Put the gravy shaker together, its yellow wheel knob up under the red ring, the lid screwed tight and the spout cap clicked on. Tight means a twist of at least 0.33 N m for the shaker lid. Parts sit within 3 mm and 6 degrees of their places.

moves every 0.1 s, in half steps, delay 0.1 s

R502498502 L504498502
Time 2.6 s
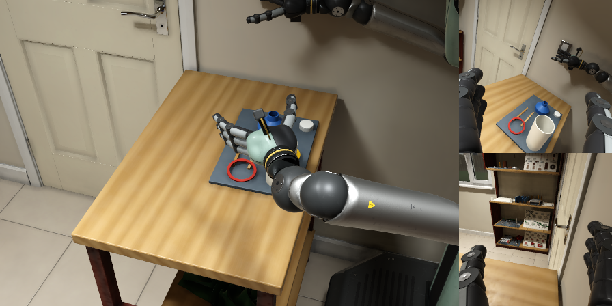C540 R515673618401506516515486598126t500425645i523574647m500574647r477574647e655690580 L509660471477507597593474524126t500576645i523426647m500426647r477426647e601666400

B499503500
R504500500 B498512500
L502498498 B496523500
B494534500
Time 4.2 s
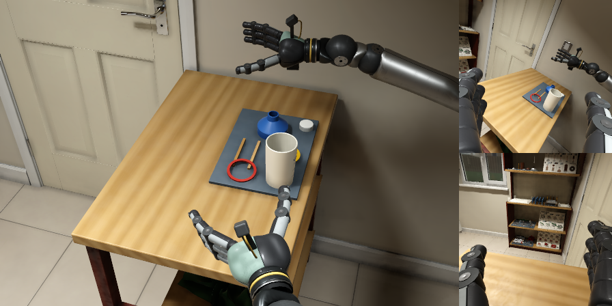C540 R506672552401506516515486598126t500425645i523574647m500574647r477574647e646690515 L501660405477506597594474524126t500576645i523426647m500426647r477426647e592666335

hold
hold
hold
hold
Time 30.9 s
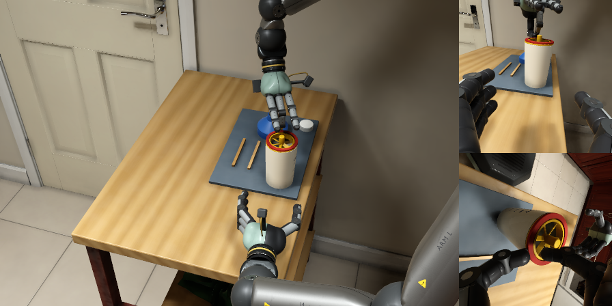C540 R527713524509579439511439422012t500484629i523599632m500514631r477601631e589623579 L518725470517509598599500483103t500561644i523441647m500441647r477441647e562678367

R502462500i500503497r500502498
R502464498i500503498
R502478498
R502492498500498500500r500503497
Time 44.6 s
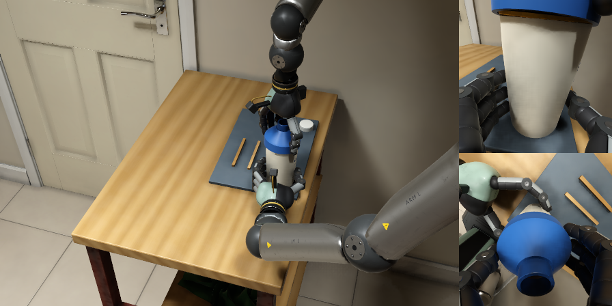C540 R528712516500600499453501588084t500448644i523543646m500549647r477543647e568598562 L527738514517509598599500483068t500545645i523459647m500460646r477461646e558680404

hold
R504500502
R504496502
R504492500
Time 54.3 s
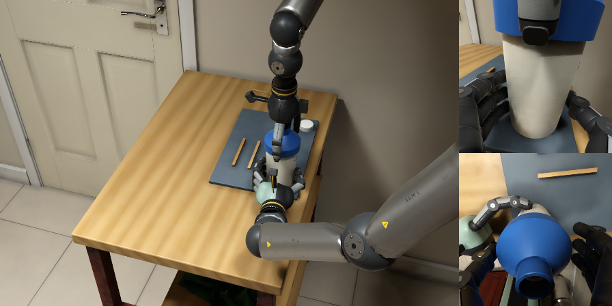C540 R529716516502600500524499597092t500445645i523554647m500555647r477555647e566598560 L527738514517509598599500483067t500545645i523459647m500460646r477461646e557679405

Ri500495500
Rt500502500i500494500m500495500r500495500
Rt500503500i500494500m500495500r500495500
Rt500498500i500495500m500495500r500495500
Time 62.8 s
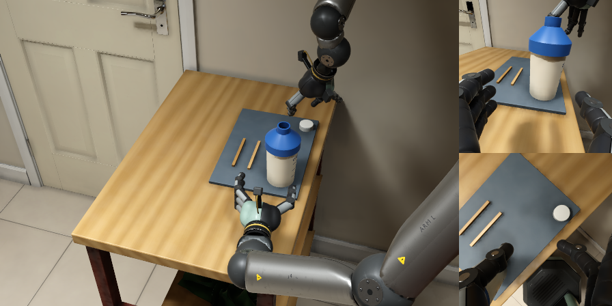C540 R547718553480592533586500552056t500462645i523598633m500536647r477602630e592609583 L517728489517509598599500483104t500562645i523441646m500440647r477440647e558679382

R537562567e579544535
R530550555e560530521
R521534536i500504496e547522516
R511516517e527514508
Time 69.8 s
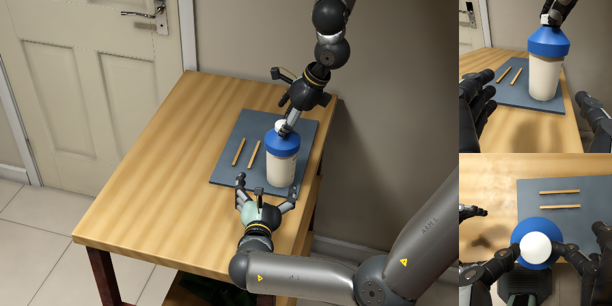C540 R529704517461592509524501597034t500474643i523577645m500525645r477580645e580606574 L517728488517509598599500483104t500562645i523441646m500440647r477440647e558679382

R504506502
R504496502
R504492500
R504488500
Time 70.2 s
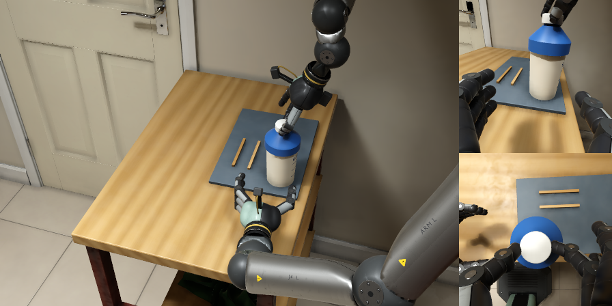C540 R530703517462592509524501597034t500474644i523577645m500525646r477580645e580605574 L516728488517509598599500483104t500562645i523441646m500440647r477440647e558680382

Rt500519494m500468487r500499500
Rt500513497i500499501m500477493r500498501
Rt500509498m500483495r500498501
Rt500510498
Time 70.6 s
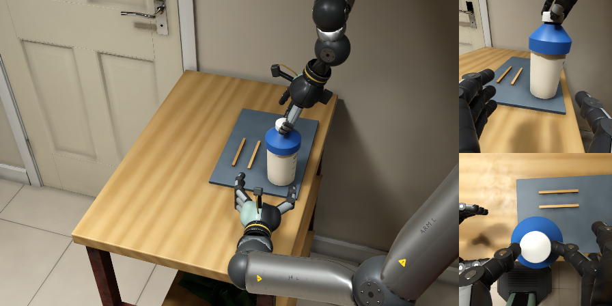C540 R530702517462592509524501597035t500473644i523577646m500525646r477578645e580605574 L517728488517509598599500483104t500562645i523441646m500440647r477440647e558680381

Rm500483495r500499500
hold
hold
R502500498
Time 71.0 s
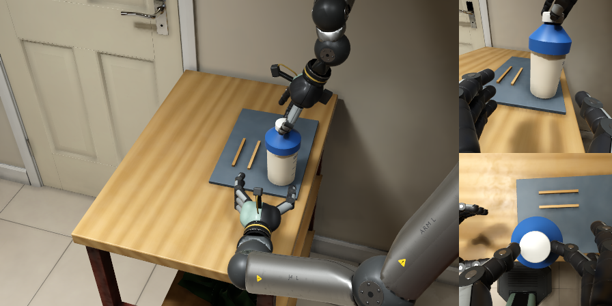C540 R530702517462592509524501597035t500472645i523577646m500525646r477577646e580605574 L517728488517509598599500483104t500562645i523441646m500440647r477440647e558680381

R502502498t500509498i500501499m500487497
R502502498t500503499i500501500m500496499
Rt500499500i500500501m500500499
Ri500499500m500500499
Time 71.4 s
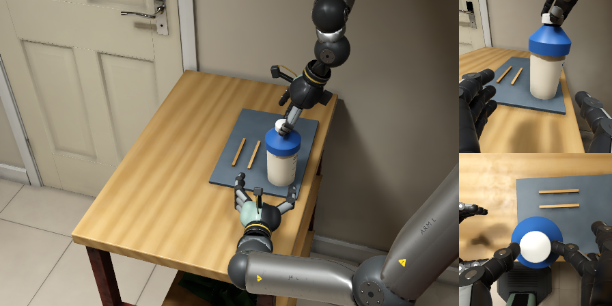C540 R530703517462592509524501597037t500472645i523578646m500527646r477577645e580605574 L517728488517509598599500483104t500562645i523441646m500440647r477440647e558680381

Rt500499500m500500499
Rt500499500m500501500
Rt500497500i500501500m500502500
Rt500495500m500504500
Rt500497500m500503500
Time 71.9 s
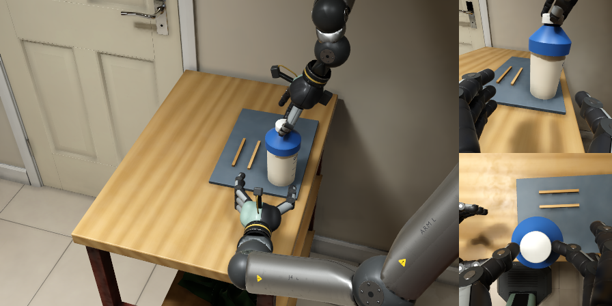C540 R530703517462592509524501597042t500470645i523577646m500529646r477577645e580605574 L517728488517509598599500483104t500562645i523441646m500440647r477440647e558680381

Rm500501500
R502496500t500498500i500503498m500501500r500503499
R502480498t500495500i500513493m500505500r500513493
R506460499t500491500i500514492m500508500r500517491
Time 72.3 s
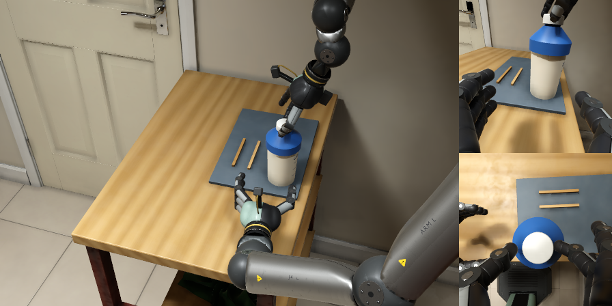C540 R530702517462592509524501597047t500467645i523578645m500532646r477579645e580604574 L517728488517509598599500483104t500562645i523441646m500440647r477440647e558680381

R518450496t500489500i500516490m500510500r500516490
R533446491i500513491r500512491
R553442484i500511492r500508493e499442494
R568438482i500507494r500509492e497422488
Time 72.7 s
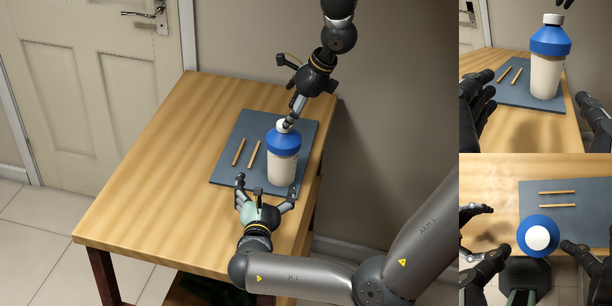C540 R535692516462592508524501597066t500457645i523597634m500541646r477595636e581595575 L517728488517509598599500483104t500562645i523441646m500440647r477440647e558679382

R562448483r500508493e497426484
R547464488e499440484
R527480492i500504497e497464486
hold
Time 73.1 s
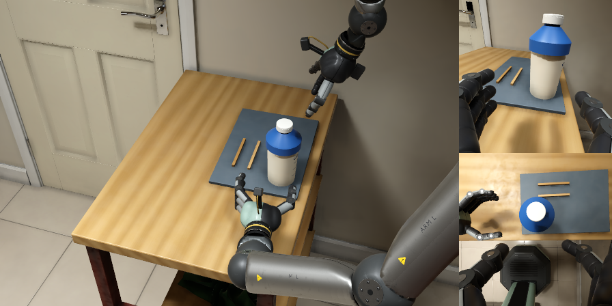C540 R547682513461592509524501597069t500456645i523599632m500542646r477601631e580582571 L517728488517509598599500483104t500562645i523441646m500440647r477440647e558679382

Ri500503497
Ri500501499
hold
hold
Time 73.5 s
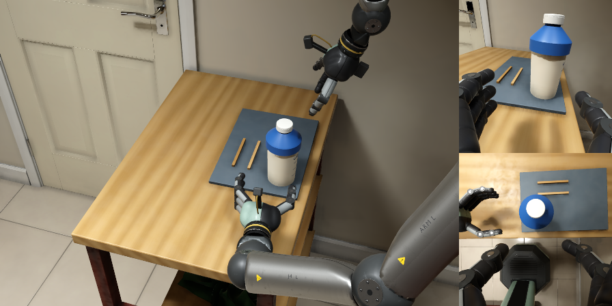C540 R547682513462592509524501597069t500456645i523603629m500542646r477601631e580582571 L517728488517509598599500483104t500562645i523441646m500440647r477440647e558679382

hold
hold
hold
hold
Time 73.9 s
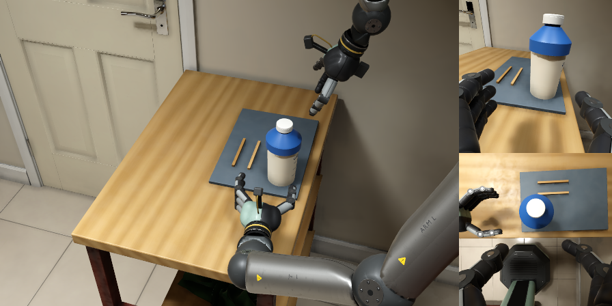C540 R547682513462592509524501597069t500456645i523603629m500542646r477601631e580582571 L517728488517509598599500483104t500562645i523441646m500440647r477440647e558679382

hold
hold
hold
hold
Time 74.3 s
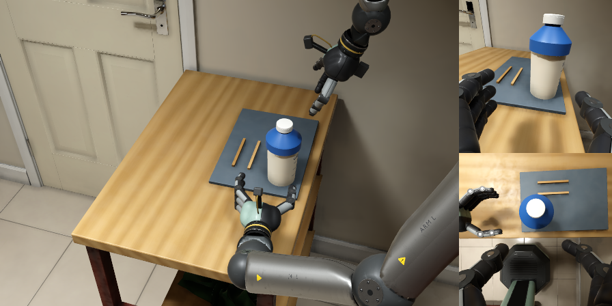C540 R547682513462592509524501597069t500456645i523603629m500542646r477601631e580582571 L517728488517509598599500483104t500562645i523441646m500440647r477440647e558679382

done
